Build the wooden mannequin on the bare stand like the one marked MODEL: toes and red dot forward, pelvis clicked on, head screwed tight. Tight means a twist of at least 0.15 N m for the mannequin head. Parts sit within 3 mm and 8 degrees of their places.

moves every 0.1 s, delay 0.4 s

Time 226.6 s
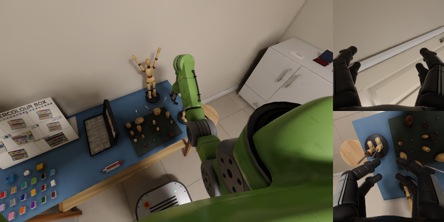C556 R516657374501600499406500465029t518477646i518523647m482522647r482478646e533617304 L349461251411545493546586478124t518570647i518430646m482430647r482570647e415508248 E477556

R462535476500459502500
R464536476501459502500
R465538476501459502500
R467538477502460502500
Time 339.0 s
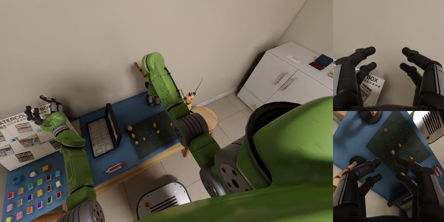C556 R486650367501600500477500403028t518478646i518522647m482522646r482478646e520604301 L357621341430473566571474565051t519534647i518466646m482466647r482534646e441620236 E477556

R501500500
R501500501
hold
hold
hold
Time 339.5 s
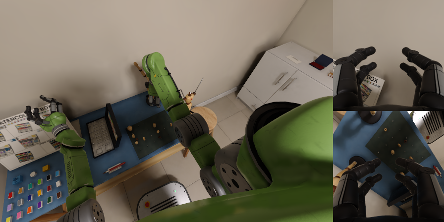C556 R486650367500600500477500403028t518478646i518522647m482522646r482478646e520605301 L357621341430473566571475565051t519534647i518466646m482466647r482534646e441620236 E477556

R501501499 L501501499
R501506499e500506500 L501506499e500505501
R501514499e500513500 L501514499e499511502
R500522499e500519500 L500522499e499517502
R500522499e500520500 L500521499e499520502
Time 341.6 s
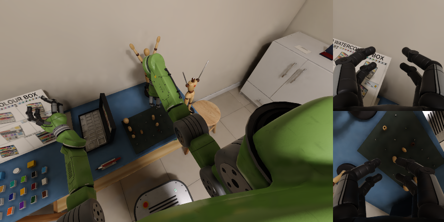C556 R486651368501600500477500403028t518478646i518522647m482522646r482478646e520605301 L357622340430473566571474565051t519534647i518466646m482466647r482534646e441620236 E477556

R478510492500492500500
R464517489500485500500
R454520488501480500500
R447523488501476500500
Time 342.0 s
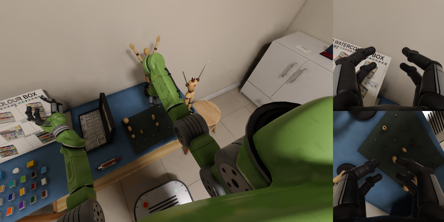C556 R486651368500600500477500403028t518478646i518522647m482522646r482478646e520605301 L357622340430473566571474565051t519534647i518466646m482466647r482534646e441620236 E477556

R443525489500474501500
R442527489500474501500
R443526489501474502500
R447525489501476502500
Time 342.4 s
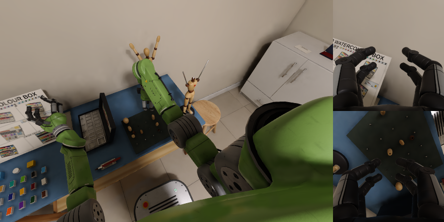C556 R473657364501600499495500400028t518478646i518522647m482522646r482478646e514607301 L357622341430473566571474565051t519534647i518466646m482466647r482534646e441620236 E477556

R454522490501479502500
R469518492501485502500
R482514495501491502500
R493508497
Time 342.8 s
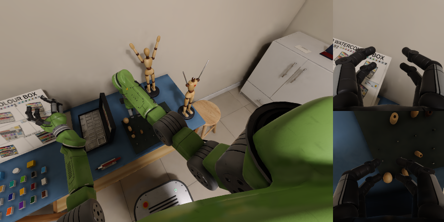C556 R450668360502600499531499405028t518478646i518522647m482522646r482478646e501607304 L357622340430473566571474565051t519534647i518466646m482466647r482534646e441620236 E477556

hold
hold
hold
R502505499
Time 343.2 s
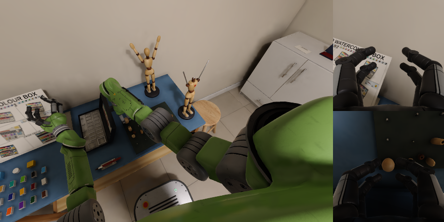C556 R436676357501600500552499414028t518478646i518522647m482522646r482478646e492605305 L357622340430473566571474565051t519534647i518466646m482466647r482534646e442620236 E477556

R502511499500499500500
R502514499
R501511500
R501508499
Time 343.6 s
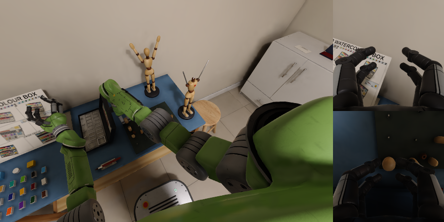C556 R435677357500600500552500415028t518478646i518522647m482522646r482478646e492605305 L357622340430473566571474565051t519534647i518466646m482466647r482534646e441620236 E477556

R501504499t500502500i500497500m500498500r500502500
R501502499t500508500i500492500m500492500r500507500
Rt500501500i500498500m500498500r500501500
Rt500505499i500493498m500493498r500507499
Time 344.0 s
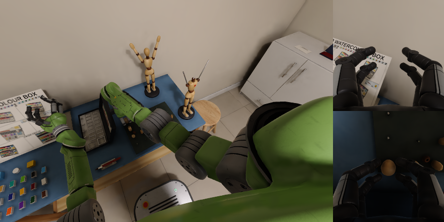C556 R435682357500600500553500415028t518478646i518522647m482522646r482478646e492607306 L357622340430473566571474565051t519534647i518466646m482466647r482534646e442620236 E477556

Rt500503500i500497500m500497500r500503500
Ri500496500m500496500r500504500
Rt500501501i500497501m500501501r500503501
Rt500501500i500499500m500499500r500501500
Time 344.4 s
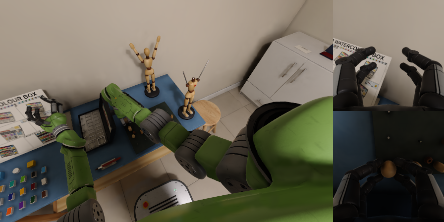C556 R435684357500600500553500415018t518483647i518517647m482517647r482482646e492607306 L357622340430473566571474565051t519534647i518466646m482466647r482534646e442620236 E477556

Rt500504498i500495498m500494498r500505498
Rt500506497i500493497m500492497r500506497
Rt500507498i500492497m500491497r500507498
R501494500r500505499
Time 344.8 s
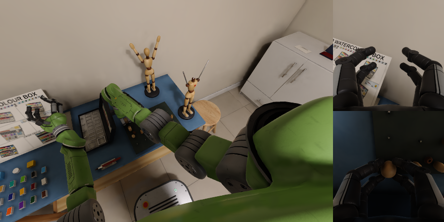C556 R435684357500600500553500415014t518485647i518515647m482515646r482485646e492607306 L357622340430473566571474565051t519534647i518466646m482466647r482534646e442620236 E477556

R501489500
R501483499i500494498r500506498
R502478499t500503499i500496499m500496499r500503499
R501472499
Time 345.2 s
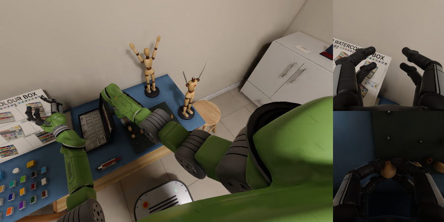C556 R435684357500600500553500415009t518487646i518512646m482513646r482488645e492607306 L357622340430473566571474565051t519534647i518466646m482466647r482534646e442620236 E477556

R501468499
R501472499i500495498m500495498r500504498
R502480499t499504498i500494498m500494498r500505498
R501489499t499505498i500493497m500493497r500506497
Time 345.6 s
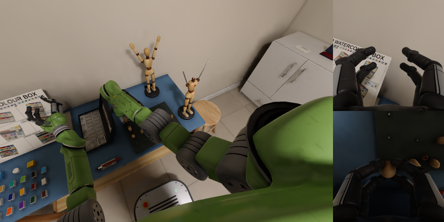C556 R435678357500600500553500415008t519488646i518511646m482512645r482488646e492606305 L357622340430473566571474565051t519534647i518466646m482466647r482534646e442620236 E477556

R501496500t499503499i500496499m500496499r500504499
hold
hold
L501498499
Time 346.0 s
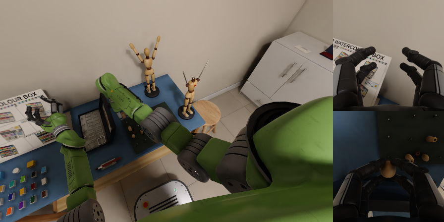C556 R435667357500600501553501415008t519488646i518511646m482512646r482488646e493603305 L357622340430473566571474565051t519534647i518466646m482466647r482534646e441620236 E477556

R501495499e500493501 L501495499
R501489499e500486501 L501488499
R501481499 L502481500e499482502
R502476499e500475501 L502476499e499477501
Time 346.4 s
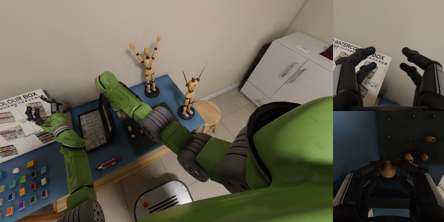C556 R435666357500600500553500415008t519488646i518511646m482512646r482488646e493602305 L357622340430473566571474565051t519534647i518466646m482466647r482534646e442620236 E477556

R502470499e500471501 L502470499e499472501
R501467499e500470501 L501466499e500471501
R501468499e499472501 L501467500e500473501
R501473499e499474501 L501474499e499475501
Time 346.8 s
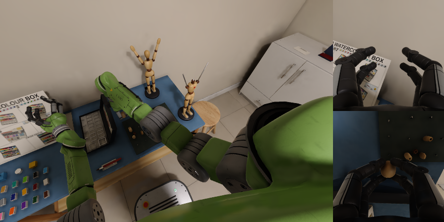C556 R435667357500600500553500415008t519488646i518511646m482512646r482488646e493602305 L357622340430473566571474565051t519534647i518466646m482466647r482534646e442620236 E477556

R501475500e499475502 L502475499e499476501
R501476500e499476501 L501476499e499477501
R502477499e500477501 L501476500e499478501
R502478499e500477501 L501478499e499478502
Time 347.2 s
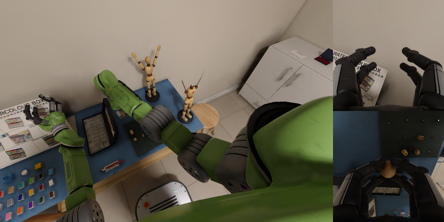C556 R435664357500600500553500415008t519488646i518511646m482512646r482488646e493600305 L357619341430473566571474565051t519534647i518466646m482466647r482534646e442619236 E477556

R502480499e500478501 L502480499e499478502
R501485499e499481501 L502485499e499482502
R501493499
hold
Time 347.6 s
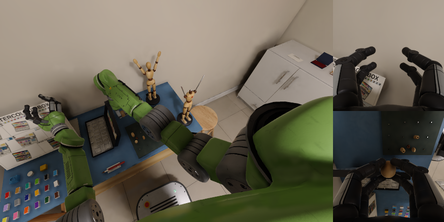C556 R435664357500600500553500415008t519488646i518511646m482512646r482488646e493600305 L357619340430473566571474565051t519534647i518466646m482466647r482534646e442619236 E477556

hold
hold
hold
R512494504500495500500
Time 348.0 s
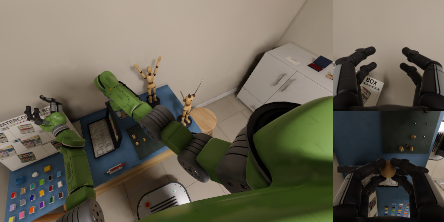C556 R435665357500600500553500415008t519488646i518511646m482512646r482488646e492600305 L357621341430473566571474565051t519534647i518466646m482466647r482534646e441619236 E477556

R523488511500489500500
R536482519500478500500
R544478525499467500500t500504499i500495498m500494498
R550475529499461500500i500494498r500505498
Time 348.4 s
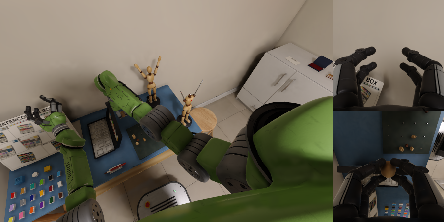C556 R435665356500600500553500415008t519488646i518511646m482512646r482488646e493600305 L357621340430473566571474565051t519534647i518466646m482466647r482534646e442619236 E477556

R552474531499458500500t500505498i500493497m500493497r500506497e522485515
R552474531499457499500e521489516
R552474530499459499500e520490517
R554474529499466500500r500505498e521490517
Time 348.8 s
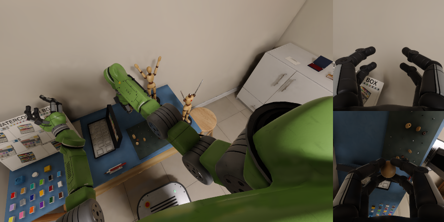C556 R447659364500600500575500434008t519488646i518511646m482512646r482488646e500598307 L357621341430473566572474565051t519534647i518466646m482466647r482534646e442619236 E477556

R556474526499474500500e523488515
R559475522500485500500
R562477517
R564480509
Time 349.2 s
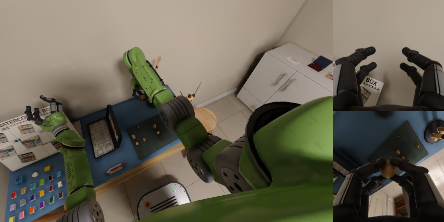C556 R468649376500600499599500487006t519489646i518511646m482511645r482489645e509594312 L357621340430473566572475565051t519534647i518466646m482466647r482534646e441619236 E477556

R566481501
R565485491501500499500e529500488
R563489482e528507481
R557494474e524510477
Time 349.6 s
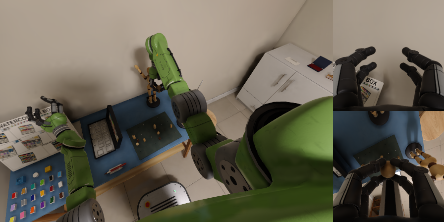C556 R492640386499600499599501512006t519489646i518511646m482511645r482489645e520590316 L357622340430473566572475565051t519534647i518466646m482466647r482534646e441619236 E477556

R549496471e520508475
R533501475499501500500e513507479
R519503483e507508488 Le499499501
R508504492
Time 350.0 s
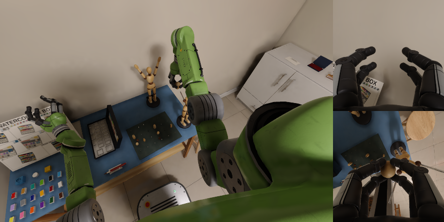C556 R518633384499600500599501512006t519489646i518511646m482511645r482489645e532590310 L357621340430473566572475565051t519534647i518466646m482466647r482534646e441619236 E477556

Rt499503499i500496498m500496499r500503499
hold
hold
Rm500496499
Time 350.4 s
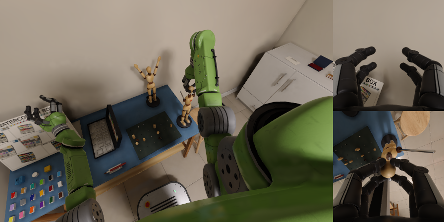C556 R533632375499600501599501511006t519489646i518511646m482511645r482489645e538593302 L357620341430473566572475565051t519534647i518466646m482466647r482534646e441619236 E477556

hold
R500499497
hold
R499499498
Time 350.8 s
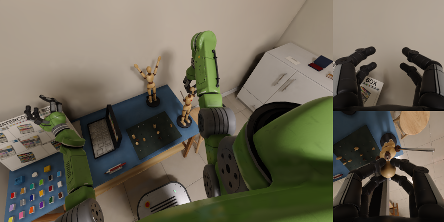C556 R534633374499600500599501511007t519488646i518511646m482511646r482489645e538593301 L357620341430473566572475565051t519534647i518466646m482466647r482534646e441618236 E477556

hold
hold
hold
L509500505505502495500
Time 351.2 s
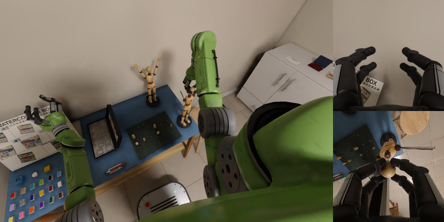C556 R534632374499600500599501511007t519488646i518511646m482511646r482489645e538593301 L357620341430473566572475565051t519534647i518466646m482466647r482534646e441618236 E477556

L520502513510505488500
R501499499 L532505521516507481500
L541508526519508476500
L550511529521508470500
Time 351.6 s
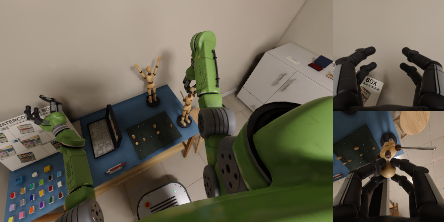C556 R534632374499600500599501511007t519488646i518511646m482511646r482489645e538593301 L357620341430473566571474565051t519534647i518466646m482466647r482534646e441618236 E477556

L555513529521508466500
L558516527517507464500
L559519524513506464500
L559519521507506465500
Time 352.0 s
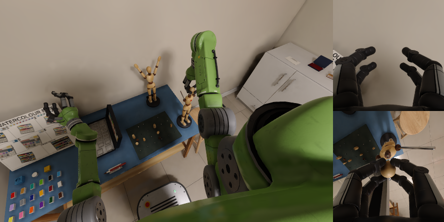C556 R534632374499600500599501511007t519488646i518511646m482511646r482489645e538593301 L371623350429478567565441548051t519534647i518466646m482466647r482534646e443618238 E477556

L558521518502507467500
L558520516497509470500
L558520514494511472500
L558518512493513474500
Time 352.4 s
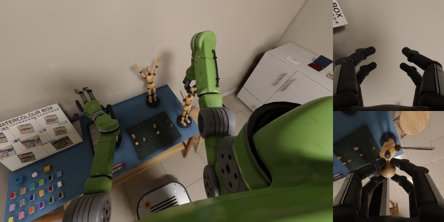C556 R534632374499600500599501511007t519488646i518511646m482511646r482489645e538593301 L395631361429498571528408525051t519534647i518466646m482466647r482534646e446616242 E477556

L558517510492515476500
L560515509492517477500
L562513507492519478500
L563510505493520477500
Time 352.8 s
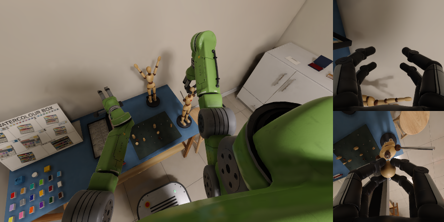C556 R534632374499600500599501511007t519488646i518511646m482511646r482489645e538593301 L419641368444528578492404528051t519534647i518466646m482466647r482534646e450609243 E477556

L564509503494521476500
L563507501495520476500
L562505498496518475500
L560503496495517473500
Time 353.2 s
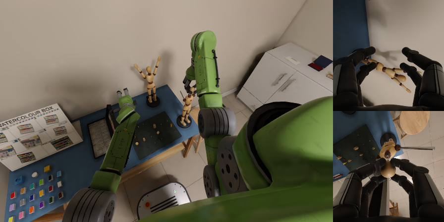C556 R534632374499600500599501511007t519488646i518511646m482511646r482489645e538593301 L446648372475550583471414543051t519534647i518466646m482466647r482534646e451607244 E477556

L559502493494515471500
L560501491493514468500
L562500489490513464500
L558497487487510462500
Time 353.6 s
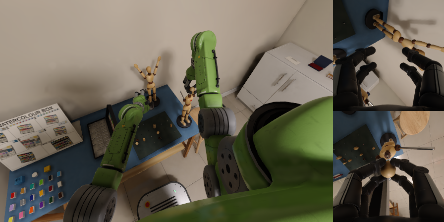C556 R534632374499600500599501511007t519488646i518511646m482511646r482489645e538593301 L473651373516557581457431557051t519534647i518466646m482466647r482534646e452606246 E477556

L551496487486508463500
L537496490487505470500
L524497493490503478500
L511498496494501488500
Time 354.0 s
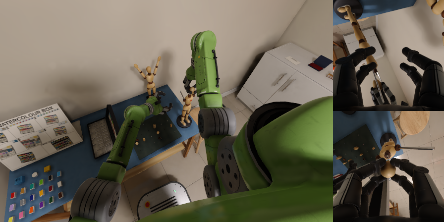C556 R534632374499600500599501511007t519488646i518511646m482511646r482489645e538593301 L500652369555549568443463573051t519534647i518466646m482466647r482534646e453608250 E477556

hold
hold
hold
hold
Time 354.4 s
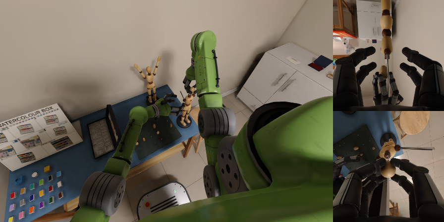C556 R534632374499600500599501511007t519488646i518511646m482511646r482489645e538593300 L516650365575535557440498580051t519534647i518466646m482466647r482534646e455612254 E477556

hold
hold
L498499498
hold
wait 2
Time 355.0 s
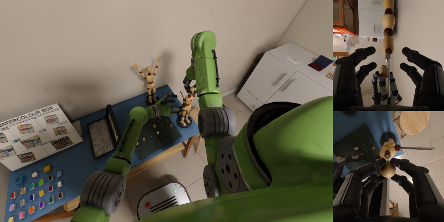C556 R534632374499600500599501511007t519488646i518511646m482511646r482489645e538593301 L516650365575534556440500580051t519534647i518466646m482466647r482534646e455612255 E477556

L508503505
L517507511500501499500m500501500
Re500499501 L523510515t500496499i500506499m500506499r500494499e510507522
Re500498501 L523510516t500499500i500501500m500501500r500499500e511509521
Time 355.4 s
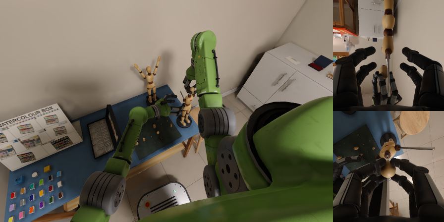C556 R534632374499600500599501511007t519488646i518511646m482511646r482489645e538593301 L515650365575534556440500580051t519534647i518466646m482466647r482534646e455612255 E477556

L522510515t500495499i500507499m500507499r500493499
L520507513t500501501i500498501m500498501r500502501
L517508511m500498500
Re500499502 L514506509e509504514
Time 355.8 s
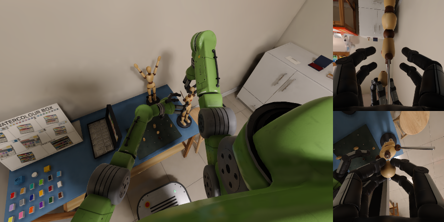C556 R534632374499600500599501511007t519488646i518511646m482511646r482489645e538592301 L522653370576534555441501581047t519532646i518469646m482469646r482531646e457613261 E477556

L508503505
hold
hold
Lt500496500i500504500m500503501r500497500
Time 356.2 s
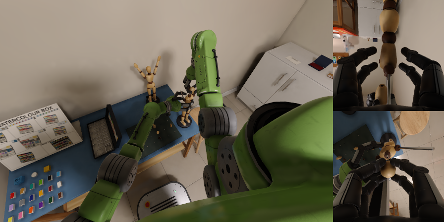C556 R533632374499600500599501511007t519488646i518511646m482511646r482489645e538592300 L530656376576534555441501581047t519532647i518468647m482469647r482532647e462614268 E477556

Lt500491500i500509500m500508501r500491500
Lt500487500i500513500m500512500r500488500
Lt500488500i500512500m500513500r500487500
Lt500494498i500508498m500508498r500493498
Lt500487494i500520492m500522492r500479492
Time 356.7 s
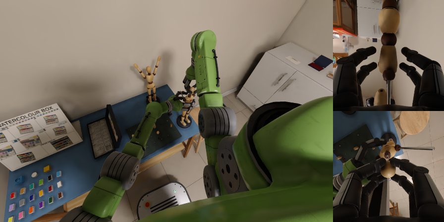C556 R533632374499600500599501511007t519488646i518511646m482511646r482489645e538592300 L532657377576534556441501580048t519532647i518468647m482468646r482532647e463616270 E477556

Lt500476487i500535481m500537480r500464481
Lt500471485i500540476m500543475r500458476
Lt500471485i500540476m500543475r500457475
Li500540476r500458476
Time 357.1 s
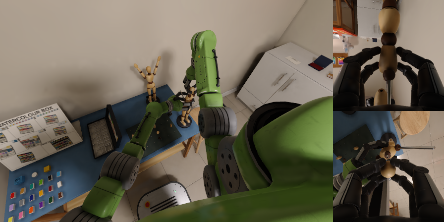C556 R533632374499600500599501511007t519488646i518511646m482511646r482489645e538592300 L532657377576534556441500580027t519521647i518478648m482475648r482523648e463616270 E477556

Lt499472485
hold
hold
L500498499
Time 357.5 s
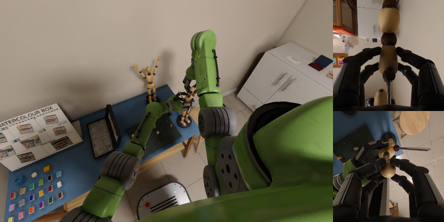C556 R533632374499600500599501511007t519488646i518511646m482511646r482489645e538592300 L532657377576534556441501580023t519519645i518480646m482478646r482522646e463616270 E477556

hold
L500498498
hold
hold
hold
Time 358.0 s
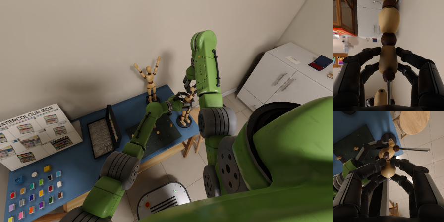C556 R533632374499600500599501511007t519488646i518511646m482511646r482489645e538592300 L532657377576534556441501580023t519519645i518480646m482478646r482521646e463616270 E477556

R498502503
R496506507
R496507506
R498506501
R500505497
R500505496
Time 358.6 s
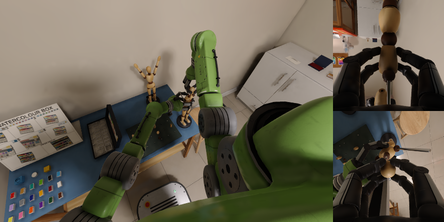C556 R533632374499600500599501511007t519488646i518511646m482511646r482489645e538592301 L532657377576534556441500580023t519519645i518480646m482478646r482521646e463616270 E477556

R500505497
R499507498i500495498m500495498r500504498
Rt499504498i500494498m500494498r500505498
R499504499
